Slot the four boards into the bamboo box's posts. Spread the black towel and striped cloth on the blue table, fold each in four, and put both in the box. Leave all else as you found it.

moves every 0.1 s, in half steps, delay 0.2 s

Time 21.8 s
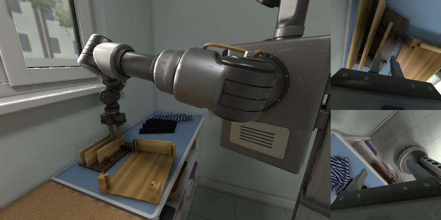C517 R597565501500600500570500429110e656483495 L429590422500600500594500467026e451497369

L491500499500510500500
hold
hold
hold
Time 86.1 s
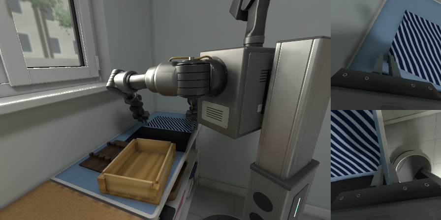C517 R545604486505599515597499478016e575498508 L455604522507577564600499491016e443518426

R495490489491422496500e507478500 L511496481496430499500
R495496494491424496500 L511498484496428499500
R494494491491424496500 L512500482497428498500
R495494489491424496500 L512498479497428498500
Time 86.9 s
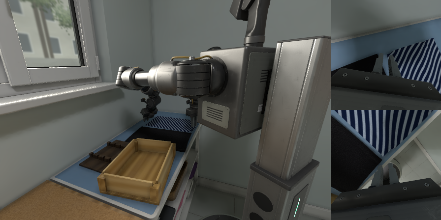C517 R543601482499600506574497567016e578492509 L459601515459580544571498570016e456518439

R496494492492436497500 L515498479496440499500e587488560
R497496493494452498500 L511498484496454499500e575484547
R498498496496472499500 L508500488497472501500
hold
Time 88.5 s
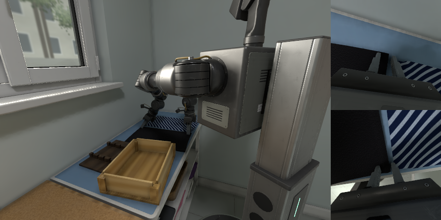C517 R535614481500600500534500594030e572502507 L453613511444581520534500594030e473523450

hold
hold
R500504500500500500470 L500502500500500500470
hold
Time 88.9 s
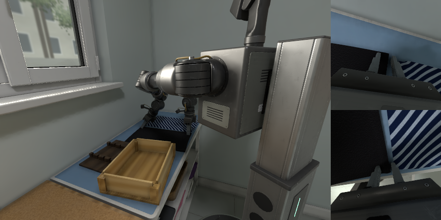C517 R535614481500600500534500594030e572502507 L453613511444581520534500594030e473524450

hold
hold
hold
hold
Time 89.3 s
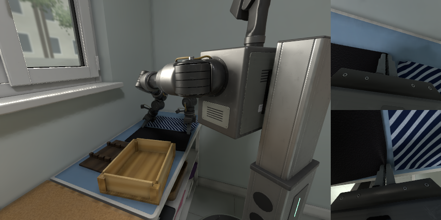C517 R535614481500600500534500594004e572502507 L453613511444581520534500594004e473524450

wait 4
R499492497 L498492496
R495476487 L496476485
R488450468 L488450468
R484428450 L484426450
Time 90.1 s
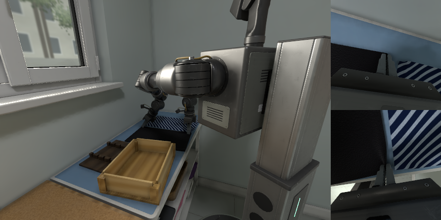C517 R534612481500600500534500594004e572501506 L453611510444581520534500594004e472522450

R478416436e476436464 L478416436e443420463
R475418427e470434455 L477418428e451400462
R472432420 L473430419e455404459
R468448412497500501500 L470446409e447424446
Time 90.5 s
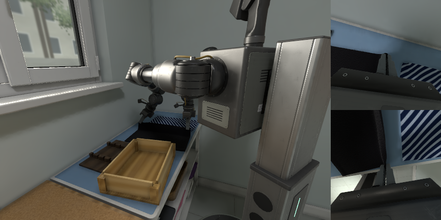C517 R530596468500600500534500594004e568490500 L449595498445580521535499594004e461508443

R466478409493500503500 L469476404e442458440
R466510409489500502500 L466510404
R469536415487500505500 L471538412
R470552424486500510500 L474554421
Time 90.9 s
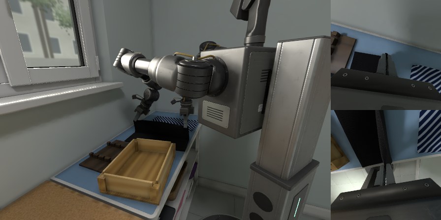C517 R524593450499600496534504594004e560487491 L443592480445581521535500594004e451498433

R472554435487500515500 L479556432
R474554443488500521500e490588508 L480554440
R474546453491498523500e500598517 L484548450
R479540464492498522500e506590519 L487540459
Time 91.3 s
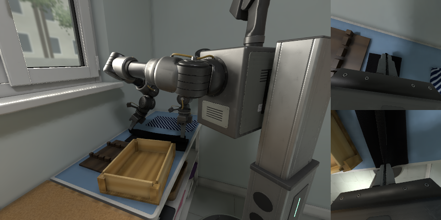C517 R518603438489599488533515593004e555500489 L439602467444581520534500594004e443505426

R484528477496500517500e506558509 L492528473e483528479
R494514488 L497514486
hold
hold
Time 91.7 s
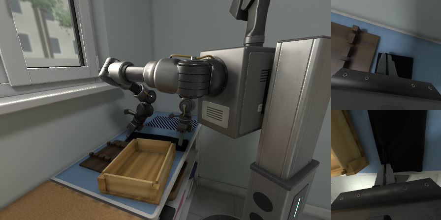C517 R515608434480597486531520593004e556512492 L437607463445581520534500594004e440510422

hold
R500500500500500500520 L500500500500500500520
hold
hold
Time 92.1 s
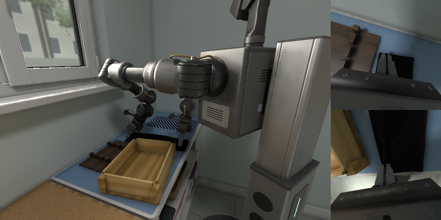C517 R516608434480597486531520593004e556512492 L438607463445581520534500594004e440510422

hold
hold
hold
hold
